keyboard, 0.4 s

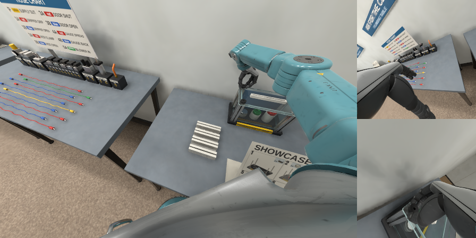R 381 426 582, 0 100 1, 100 0 3, 20, tips 15 29 124, 24 63 125, 6 64 125. L -480 177 142, 0 100 0, 34 0 -94, 96, tips 15 12 123, 21 -106 124, 4 -106 125. Base. Head -20 52. Camera 1390, 0 79 62, 100 0 0

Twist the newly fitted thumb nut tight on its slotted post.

R> w1 q6 x13 thumb -2 -15 5 index 1 9 3 middle 0 8 3
